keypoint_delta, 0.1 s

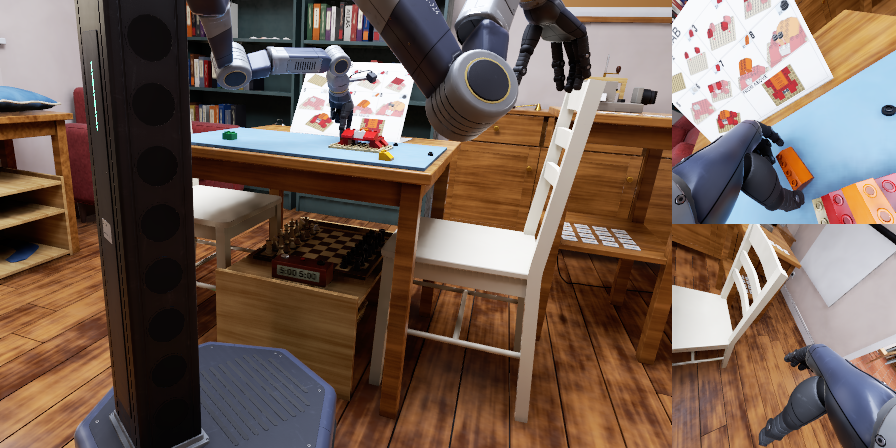R 359 -18 844, 0 100 0, 91 0 42, 96, tips 15 -12 123, 21 106 124, 4 106 125, -13 107 122, -28 104 102. L 36 153 1489, 0 100 -3, -21 -3 -98, 49, tips 15 -3 124, 15 -91 125, 6 -44 74, -10 -41 66, -21 -39 59. Base. Camera 912, 2 30 96, 100 -5 0

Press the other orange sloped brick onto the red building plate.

R500500500 L500508500501500506499499493t500495500i500505500m500500500r500500500l500500500 B500500500
